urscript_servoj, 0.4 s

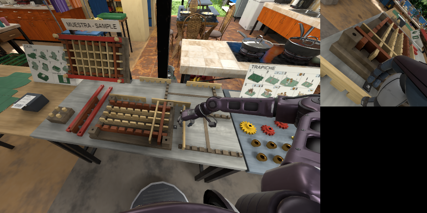R joints 90 63 -120 107 113 -31 -52, 424 -187 76, 0 0 -100, 27 96 0, 25, tips 13 21 105, 20 58 105, 5 59 105, -9 34 56, -18 33 50. Torso joints 710. Base. Camera 127 -13 607, 64 -8 -76, -12 -99 0
servoj([1.5677, 1.0959, -2.1010, 1.8589, 1.9784, -0.5486, -0.9030])
rq_move(176)
set_thumb([0.013, 0.021, 0.105])
set_index([0.020, 0.058, 0.105])
set_middle([0.005, 0.059, 0.105])
set_ring([-0.009, 0.034, 0.056])
set_little([-0.018, 0.033, 0.050])
set_torso([0.710])
set_base([0.000, 0.000, 0.0000])

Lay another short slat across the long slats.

servoj([1.5622, 1.0954, -2.1005, 1.8560, 1.9784, -0.5475, -0.9073])
set_thumb([0.013, 0.020, 0.105])
set_middle([0.005, 0.059, 0.106])
set_ring([-0.009, 0.034, 0.055])
set_base([0.000, 0.000, -0.0002])
